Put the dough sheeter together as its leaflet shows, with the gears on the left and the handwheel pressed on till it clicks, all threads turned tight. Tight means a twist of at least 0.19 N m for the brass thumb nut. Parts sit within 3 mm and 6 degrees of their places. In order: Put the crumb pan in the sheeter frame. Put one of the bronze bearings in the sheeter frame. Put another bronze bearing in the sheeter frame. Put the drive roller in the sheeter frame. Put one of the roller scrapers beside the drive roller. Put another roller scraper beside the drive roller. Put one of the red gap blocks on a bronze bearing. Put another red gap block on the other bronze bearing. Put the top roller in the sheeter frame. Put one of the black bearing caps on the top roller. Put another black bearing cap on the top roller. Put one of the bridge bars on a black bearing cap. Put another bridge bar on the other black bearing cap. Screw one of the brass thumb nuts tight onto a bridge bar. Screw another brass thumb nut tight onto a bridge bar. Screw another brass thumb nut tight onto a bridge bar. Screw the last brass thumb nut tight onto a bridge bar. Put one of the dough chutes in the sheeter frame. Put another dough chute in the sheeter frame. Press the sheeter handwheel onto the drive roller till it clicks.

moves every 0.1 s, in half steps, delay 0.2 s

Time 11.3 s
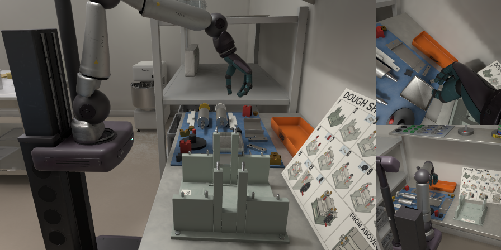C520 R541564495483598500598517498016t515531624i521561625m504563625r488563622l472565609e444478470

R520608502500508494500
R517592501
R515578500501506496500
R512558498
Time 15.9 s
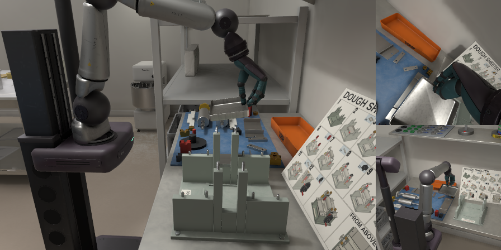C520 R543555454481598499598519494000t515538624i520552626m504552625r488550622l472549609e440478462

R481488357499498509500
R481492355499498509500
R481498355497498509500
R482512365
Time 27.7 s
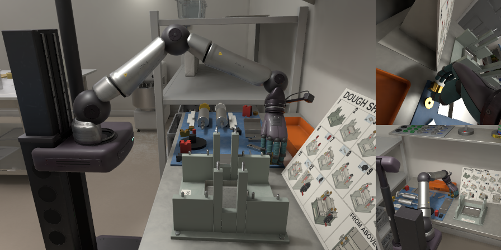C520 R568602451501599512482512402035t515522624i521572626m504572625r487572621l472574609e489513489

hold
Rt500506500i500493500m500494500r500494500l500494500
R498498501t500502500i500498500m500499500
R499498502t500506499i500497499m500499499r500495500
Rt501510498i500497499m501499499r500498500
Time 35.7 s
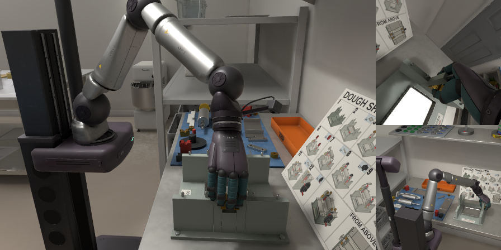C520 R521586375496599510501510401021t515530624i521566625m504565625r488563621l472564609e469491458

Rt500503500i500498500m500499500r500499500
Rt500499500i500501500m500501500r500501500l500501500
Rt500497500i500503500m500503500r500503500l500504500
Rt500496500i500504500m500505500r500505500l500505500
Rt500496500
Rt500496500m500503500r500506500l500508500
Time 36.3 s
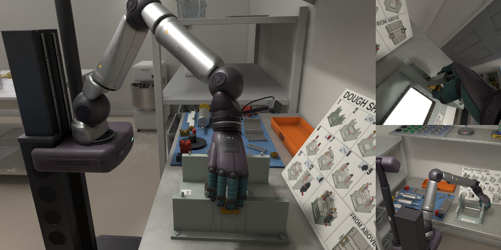C520 R521586375496599510501510401025t515528624i521569625m504568625r488565622l472566609e469491458

hold
Rt500498500
R498498501i500501500
hold
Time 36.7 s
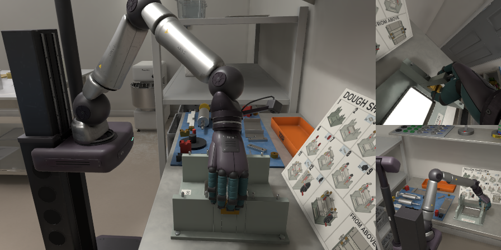C520 R521585375496599510501510401034t515523624i521571625m504571625r488572622l472575609e469491458

Rt500499501
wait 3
R498476501e486492496
R498452501
R498418499
R499398502
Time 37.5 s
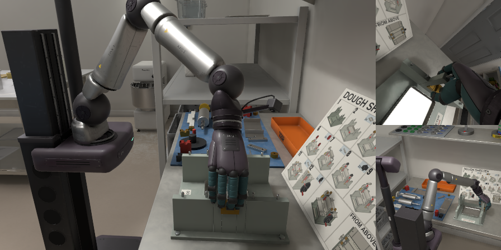C520 R521584375496599510501510401035t515522625i521572625m504571625r488572622l472575609e469491458

R496386514
R492386530
R488406556500498500500
R481430583498496499500
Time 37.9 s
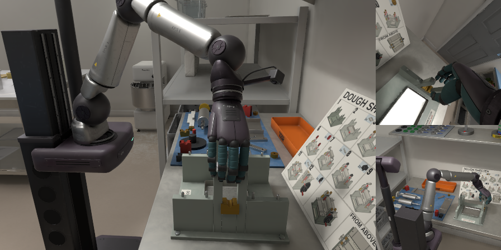C520 R521565377496599510501510401035t515522625i521572625m504571625r488572622l472575609e460485461

R478464611
R473486630498496499500
R471502638498494501500
R472506640498494501500
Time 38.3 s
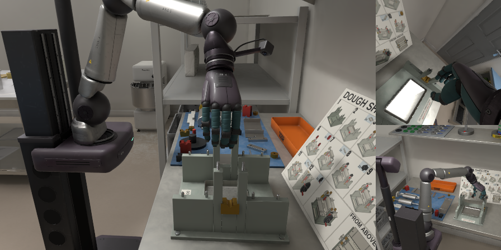C520 R518557390496600509502509400035t515522625i521572625m504571625r488572622l472575609e451481466

R471506643498494499500
R471508643498494499500
R471512643498494499500
R472518640
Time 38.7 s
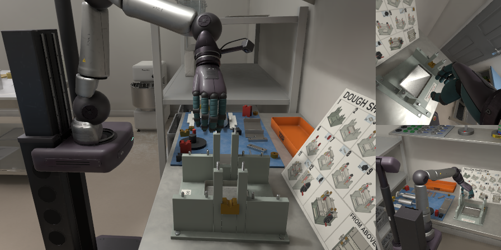C520 R513558417497600507506507400035t515522625i521572625m504571625r488572622l472575609e432476471

R471528638498494501500
R473538636498494501500
R473546636498494499500
R472548634
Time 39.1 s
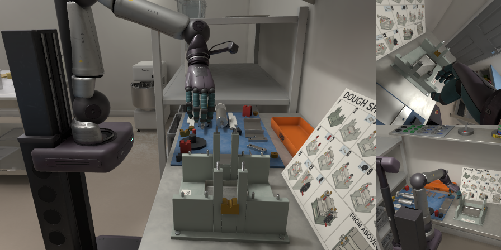C520 R509562440497600505509505401035t515522625i521572625m504571625r488572622l472575609e423475470

R472550634499494498500
R472550634
R472550634499494498500
R472550634498494501500
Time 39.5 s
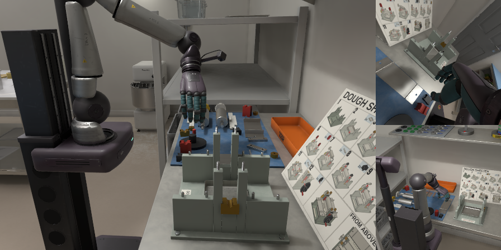C520 R505570463498600503512503401035t515522625i521572625m504571625r488572622l472575609e424475471

R474548633498494499500
R474548633
R473548632499496498500
R472548628499494498500
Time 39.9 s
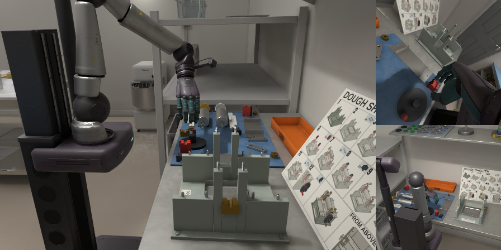C520 R501579486499600501515501401035t515522625i521572625m504571625r488572622l472575609e430476477

R474546619
R478542607500496500500
R482542585500496500500
R486544565
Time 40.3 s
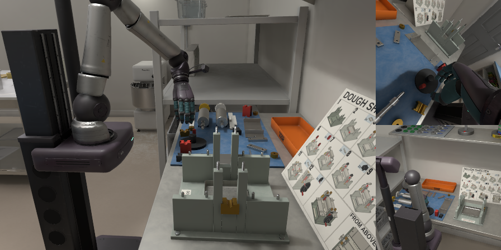C520 R497586507500600500518500402035t515522625i521572625m504571625r488572622l472575609e437479488

R489542541
R492538523
R497524511
R497512505
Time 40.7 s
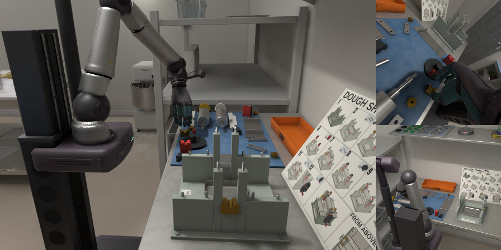C520 R495594515500600500519500402035t515522625i521572625m504571625r488572622l472575609e442482495

R498504501
hold
hold
hold
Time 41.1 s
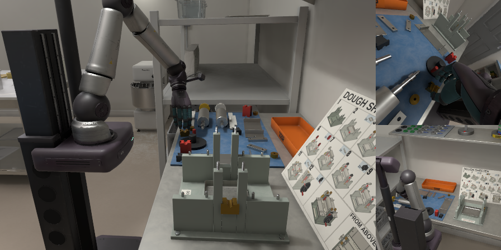C520 R495595516500600500519500402035t515522625i521572625m504571625r488572622l472575609e443483496

hold
hold
R499498496
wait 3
R499500498
hold
hold
R499508498
R499518498498500499500
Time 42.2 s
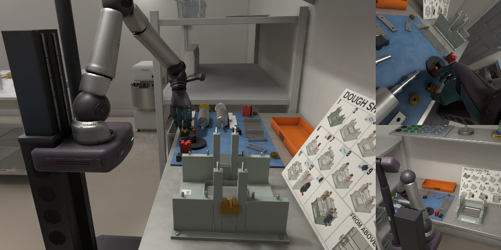C520 R495595516500600500519500402035t515522625i521572625m504571625r488572622l472575609e443483496

R498526499
R498530499
R497526497500500500500
R499522496
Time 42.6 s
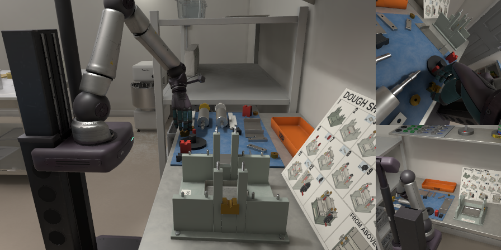C520 R495598516500600499519499402035t515522625i521572625m504571625r488572622l472575609e444484499

hold
hold
hold
hold
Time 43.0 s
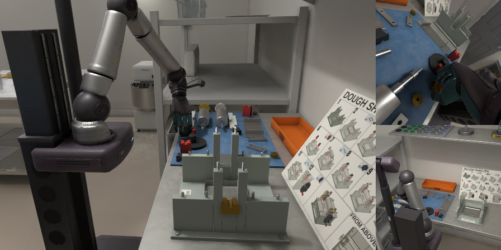C520 R495602516500600499519499402035t515522625i521572625m504571625r488572622l472575609e445485500

Rt500506500i500488500m500489500r500489500l501488500
hold
Rt500506500i500494500m500495500r500494500l501495500
Rt500502499i500498499r500494500l500495500
Rt501508498i500496499m500499500r500495500l500495500
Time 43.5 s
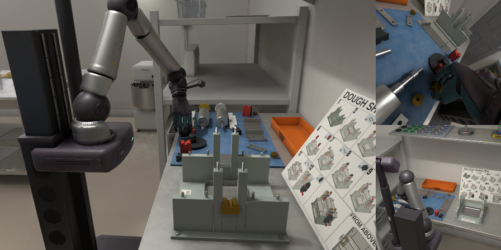C520 R495602516500600499519499402023t515525625i521563626m504563626r487563622l473564609e445485500

Rt501513497i499493498m500497499r500496499
Rt501516495i499491497m500496498r500497499
hold
Rt500516496i500490497m500496499l500499500
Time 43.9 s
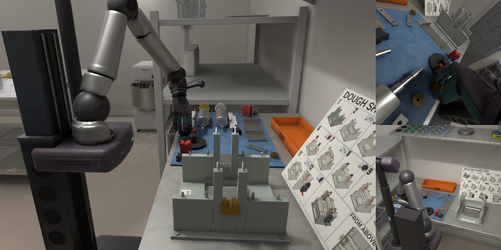C520 R495602516500600499519499402021t516527625i521563626m504563625r487560622l473560609e445485500

hold
R499490496r501497499
R500476494m500497499
R504458484
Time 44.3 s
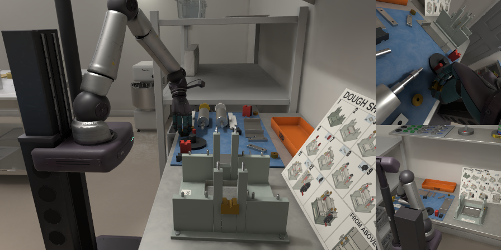C520 R495602516500600499519499402020t516527624i521563626m504562625r487560622l473559609e445485500

R506438473500502500500
R513424454500504500500
R521418431500504500500
R529420410500506500500
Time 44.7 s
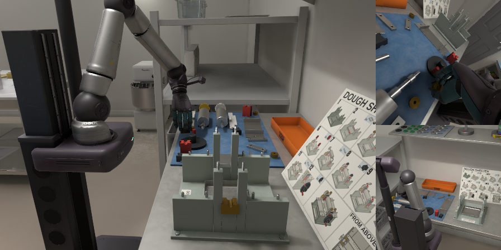C520 R496595513500600499519499402020t516527625i521563626m504562625r488560622l473559609e442482494

R534428391500508500500
R536434384500508500500
R537440380500508500500
R538440378500508500500
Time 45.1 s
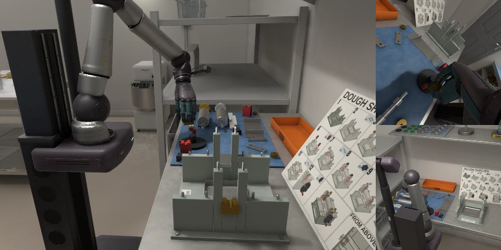C520 R501582498500600500515500401020t516527625i521563626m504562625r488560622l473559609e435478483

R538440378500510500500
R538440378499508498500
R538440378499508498500
R538440378499508498500t499516496
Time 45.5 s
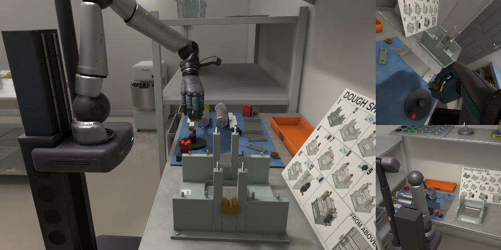C520 R507574481499600500511500401020t516527625i521563626m504562625r488560622l473559609e432476477

R538440378500508500500
R538440379500508500500
R538440379500508500500
R537442380499508498500
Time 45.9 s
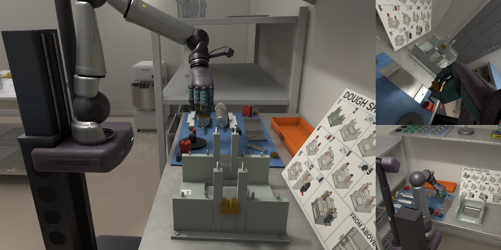C520 R513564461500600500507500400020t515527625i521563626m504562625r488560622l473559609e429476474

R535448383499508498500
R532466392498508499500
R529494403498508501500
R523520424
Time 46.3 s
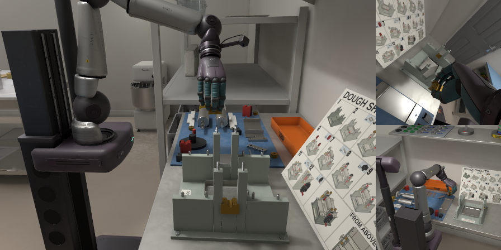C520 R520555441500600501502501400020t515527625i521563626m504562625r488560622l473559609e432476473

R517540445500504500500
R508544466
R502538480
R500526492
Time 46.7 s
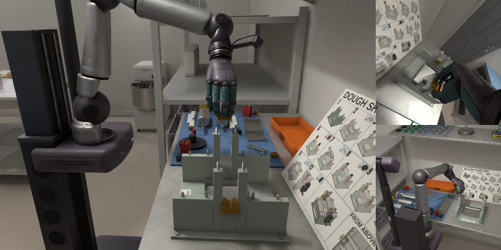C520 R525557426499600500498500400020t515527625i521563626m504562625r488560622l473559609e441478474

R499514496
hold
R498502499
hold
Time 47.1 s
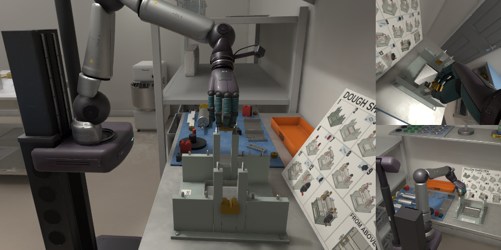C520 R525562425499600500498500400020t515527625i521563626m504562625r488560622l473559609e443478474

hold
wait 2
R499502498502498499500
R499504496502496499500
R499508496
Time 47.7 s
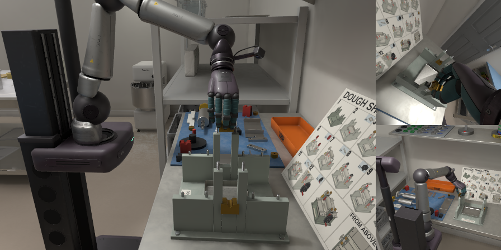C520 R525562425500600500498500400020t515527625i521563626m504562625r488560622l473559609e443478474

R497508497500496500500
R498510499
R498510499
R500510500
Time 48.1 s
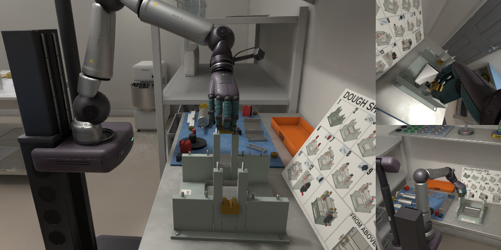C520 R525564424500600501500501400020t515527625i521563626m504562625r488560622l473559609e443478474

R500508500
hold
R498502499
hold
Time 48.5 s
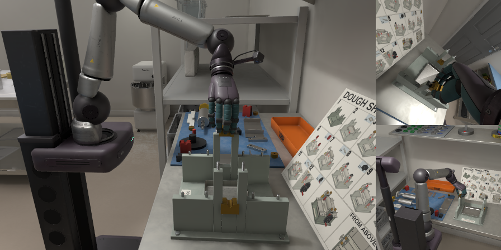C520 R525566424499600501500501400020t515527625i521563625m504562625r488560622l473559609e444479474

hold
hold
R498510499502500499500
R498522499504500501500
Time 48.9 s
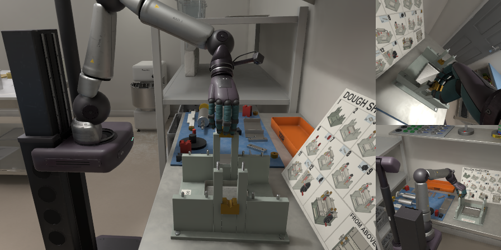C520 R525566424500600501500501400020t515527625i521563625m504562625r488560622l473559609e444479474

R498540499506500500500i499492498r500496498
R498552499506500500500
R498562499508500500500
R498566499508500500500
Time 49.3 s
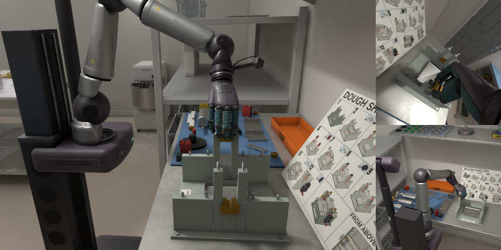C520 R525572424499600503501503400020t515527625i521563626m504562625r487560622l473559609e447479474

R498564499508500500500
R498554499506500500500
R498542499
R498530499504502499500
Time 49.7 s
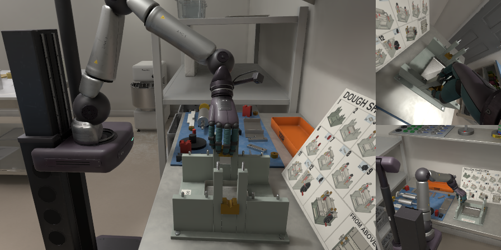C520 R525582424499600508501508400020t515527625i521563626m504562625r487560622l473559609e452481474

Ri500491498r501497499
R498506499502500499500
hold
hold
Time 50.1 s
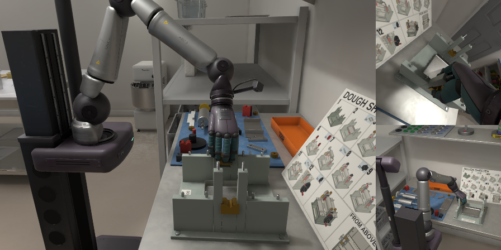C520 R525586424500600509500509400020t515527625i521563626m504562625r487560622l473559609e454482474

hold
R498500501t499508498i500495498m500498499r500499500
Rt500501500i500499500m500499500r500499500
Rt500498500i500502500m500502500r500502500l500502500
Rt500496500i500504500m500504500r500504500l500505500
Rt500492499i500511499m500510499r501507499l500514500
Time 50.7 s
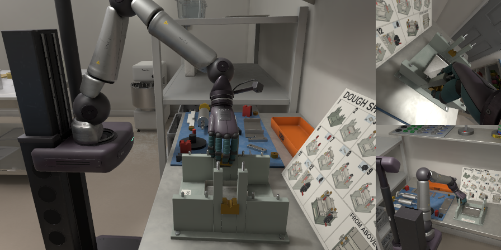C520 R525587424499600509500509400023t515526625i521564626m504563625r488561622l473559609e454482474

R499498498t500495499i500509499m500508500r500510500l499512500
Rt500499499i500504499l500509500
Rt500501500
Rt500501500
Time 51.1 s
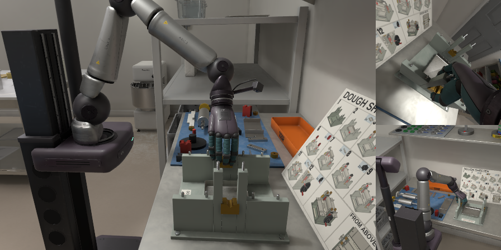C520 R525586424499600509500509400037t515520624i521573625m504572625r488571622l472573609e454482474

R498498499
Rt500501500
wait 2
R498476501t500487500i500512500m500513500r500513500l500514500
R498452501i500513500r500514500l500512500
R498420499i500510500
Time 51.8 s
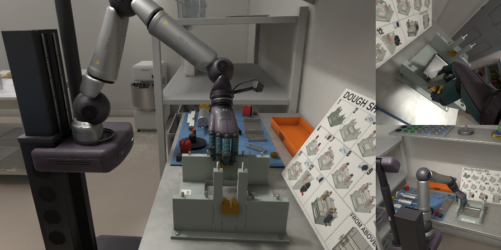C520 R525586424499600509500509400036t515521624i521573625m504573625r488573622l473575610e454482474

R498400501l500503499
R497386509500498500500m500501500
R497384524500492500500
R494400548498484501500
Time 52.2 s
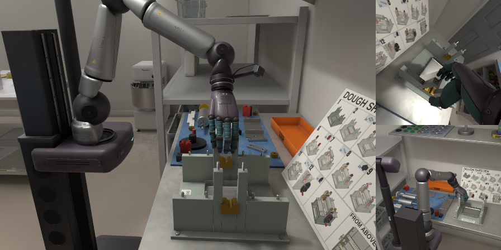C520 R525571424499600509501509400061t515509624i521585625m504585625r488586622l472587609e446479473

R491424574496476499500
R490460604494466500500
R487492623493460498500
R487512636493456498500
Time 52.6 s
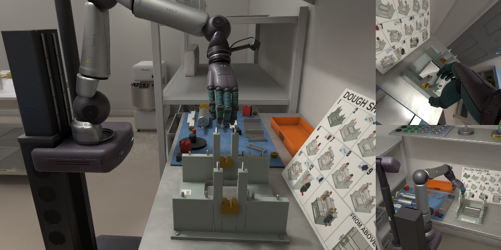C520 R524557435499600507513507401062t515508624i521585625m504585625r488586622l472588609e435477472

R484522641493454498500
R485526643493454498500
R485528643493454496500
R485528643493454496500
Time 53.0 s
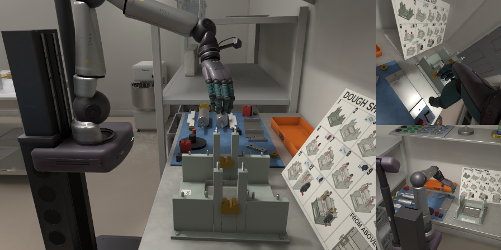C520 R522560458499600502538502407062t515508624i521585625m504585625r488586622l472588609e428476472

R485528643494452495500
R484528641494452495500
R484528641496452495500
R484528641496454493500
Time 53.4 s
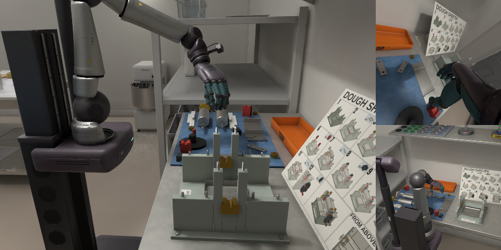C520 R521564479501600498558498419062t515508624i521585625m504585625r488586622l472588609e426475472

R484528641496454493500
R484528641496454493500
R484528641496454493500
R484528641498454492500
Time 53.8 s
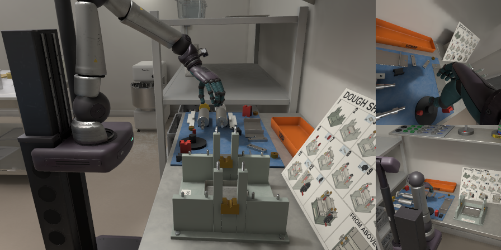C520 R519569503505600495578493438062t515508624i521585625m504585625r488586622l472588609e429476475

R484526641498454492500
R484526639498454492500
R485526634498454492500e523514554
R486526624500458494500
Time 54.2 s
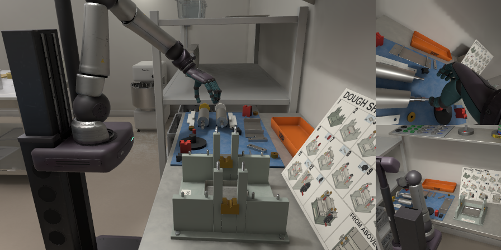C520 R517573527511599495591488461062t515508624i521585625m504585625r488586622l472588609e434477482

R487526608500462494500
R489532587501470496500
R491540566501478496500
R494542542501486498500
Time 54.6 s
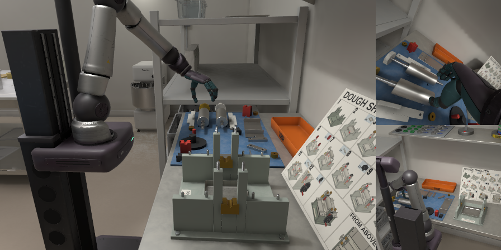C520 R515578547515599497597484483062t515508624i521585625m504585625r488586622l472588609e438480490

R497536524501490498500
R499524509
R499512502
hold
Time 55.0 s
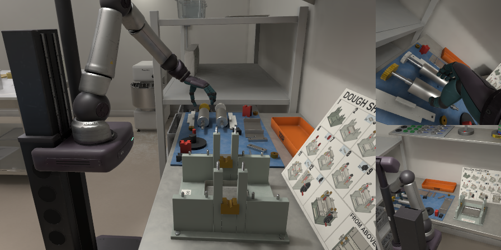C520 R514585555517599498598483492062t515508624i521585625m504585625r488586622l472588609e441483497

hold
hold
R498512499
R498524499500502500500
R498540499
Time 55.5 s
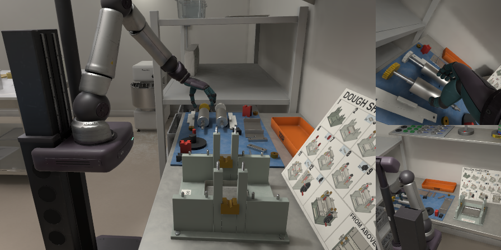C520 R514586555517599499598483493062t515508624i521585625m504585625r488586622l472588609e441483498

R498548499
R498552499
R499550498
R499542498
